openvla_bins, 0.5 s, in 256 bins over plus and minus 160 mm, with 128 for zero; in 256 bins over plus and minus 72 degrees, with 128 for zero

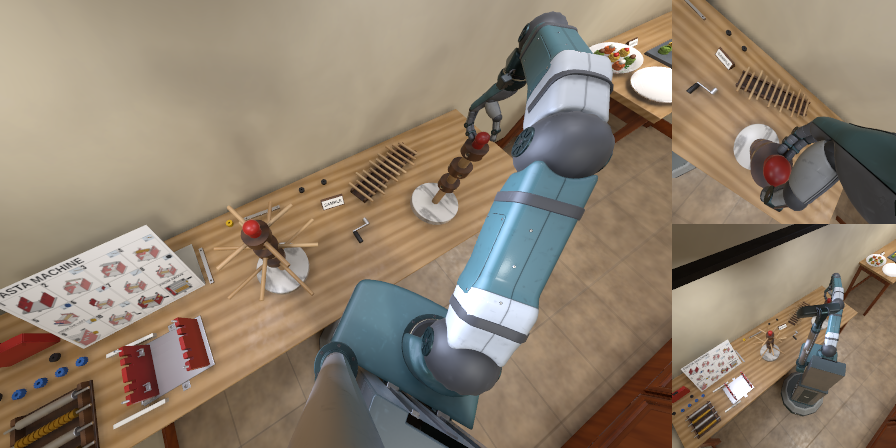R 429 -258 676, 25 83 49, -34 -40 85, 50, tips 15 14 124, 24 79 125, 6 79 126. Base. Camera 1737, 0 -43 -90

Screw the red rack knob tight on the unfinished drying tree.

126 130 127 128 85 36 133 128 128 128 128 128 128 128 128 128 128 128 128
